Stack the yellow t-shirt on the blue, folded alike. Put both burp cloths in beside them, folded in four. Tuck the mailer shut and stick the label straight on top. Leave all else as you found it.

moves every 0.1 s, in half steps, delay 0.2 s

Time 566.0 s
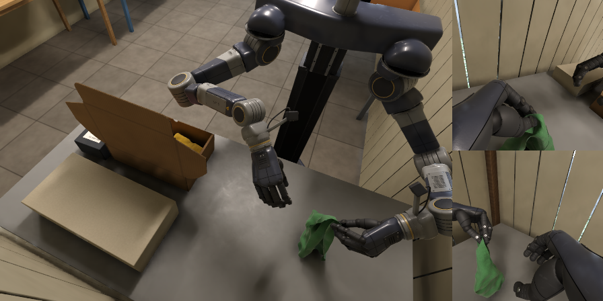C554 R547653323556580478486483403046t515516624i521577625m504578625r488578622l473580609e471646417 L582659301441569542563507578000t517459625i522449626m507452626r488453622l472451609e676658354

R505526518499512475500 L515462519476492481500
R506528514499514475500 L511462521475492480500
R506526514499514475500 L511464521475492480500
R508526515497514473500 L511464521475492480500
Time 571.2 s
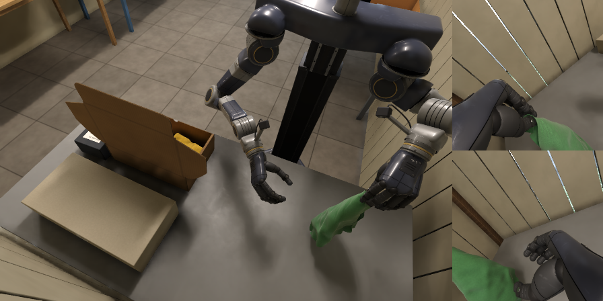C554 R551669332582534454451500413046t515516624i521577625m504578625r488578622l473580609e499683447 L592636310479596483554526580000t517459625i522449626m507453626r488453622l472451609e687630350

hold
hold
hold
hold
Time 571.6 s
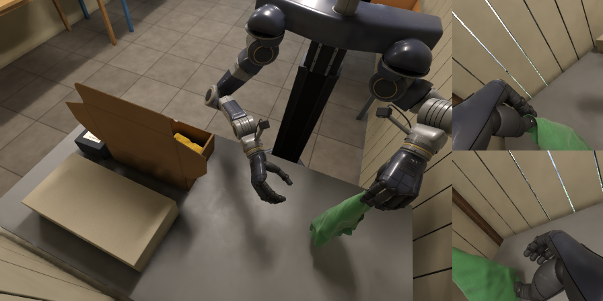C554 R551669332582534454451500413046t515516624i521577625m504578625r488578622l473580609e499683447 L592636310479596483554526580000t517459625i522449626m507453626r488453622l472451609e687630350

hold
hold
hold
hold
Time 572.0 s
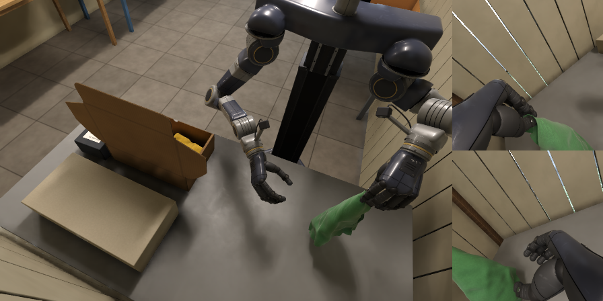C554 R551669332582534454451500413046t515516624i521577625m504578625r488578622l473580609e499683447 L592636310479596483554526580000t517459625i522449626m507453626r488453622l472451609e687630350

hold
hold
R510504504500510500500 L492496491499488499500
R519508506500522500500 L486492480500474497500
R523506507500526500500 L484488475500470497500
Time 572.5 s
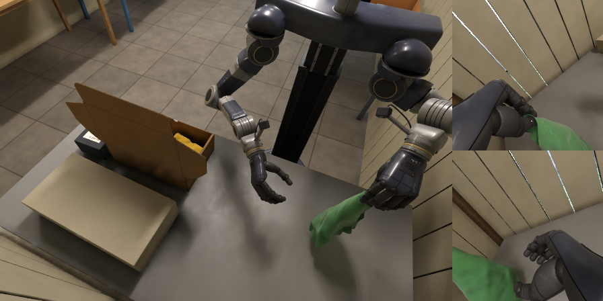C554 R552670332581534452448501414046t515516624i521577625m504578625r488578622l473580609e503685448 L591636309480596482551526582000t517459625i522449626m507453625r488453622l472451609e686628348

R522504506500526500500e557518511 L484488475500470497500e463452464
R520504505500526500500e550512507 L483490474498470496500e458452465
R520504505499524501500 L482490476498470496500m498510494e456460466
R520504505499524501500 L483488477498470496500e449462467
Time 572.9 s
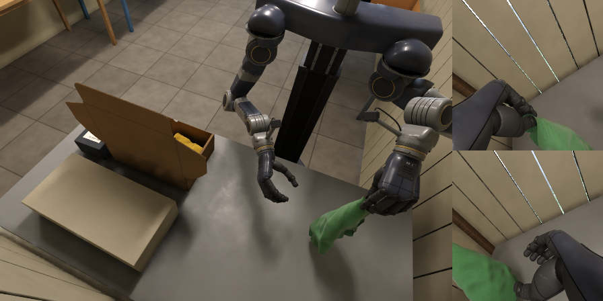C554 R557671332569534437432501426046t515516624i521577625m504578625r488578622l473580609e520691451 L588634303487597478532525592000t517459625i522449626m507453625r488453622l472451609e677618340

R523506504501526501500 L483490477500470497500e447460472
R523506502500526500500 L480492480500470497500
R524506497499526501500 L482494481500470497500
R522508496499528501500 L481496483503470497500
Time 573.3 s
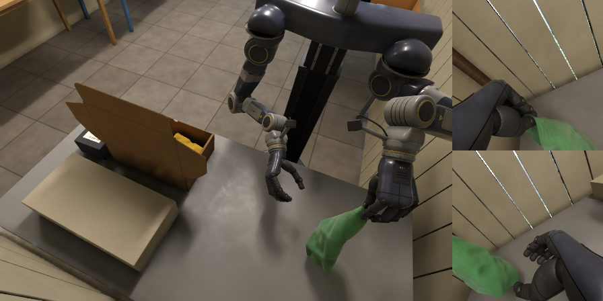C554 R561672332557534426421501439046t515516624i521577625m504578625r488578622l473580609e526692450 L585632298493597477513524596000t515459625i522449626m503455624r488453622l472451609e666610334

R522506496500528500500 L481496483503470497500
R524506494500526500500e572502489 L479498484501470499500
R522508493500526500500e585498495 L479498484501470499500e443468489
R525512496500526500500 L481496483503468497500e445456496
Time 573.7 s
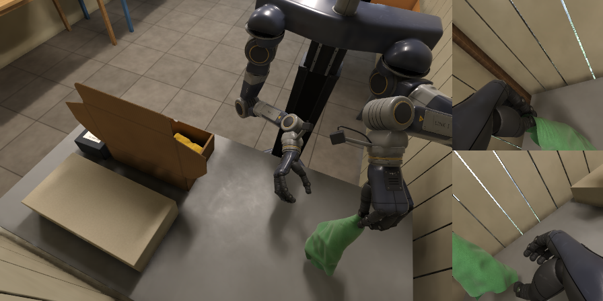C554 R565674330538534414409500459046t515516624i521577625m504578625r488578622l473580609e538693446 L580632293501597478488522597000t515458625i522449626m503455624r488453622l472451609e653606329

R520506496500526500500 L482494484501470499500e445470496
R514502499500516500500 L488496492500482500500e466490496
hold
hold
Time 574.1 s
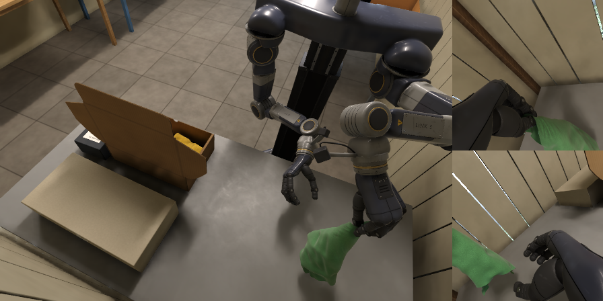C554 R570675328523534409403500475046t515516624i521577625m504578625r488578622l473580609e553691446 L577631289506598480469521593000t515458625i522449626m503455624r488453622l472451609e643600328

R499498501
hold
hold
hold
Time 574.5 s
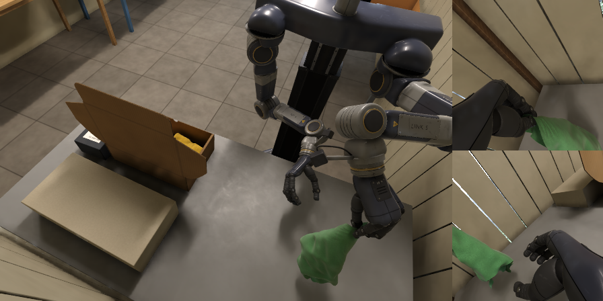C554 R570675328523534409403500475046t515516624i521577625m504578625r488578622l473580609e553691445 L577631289506598480469521593000t515458625i522449626m503455624r488453622l472451609e643600328

hold
hold
hold
hold
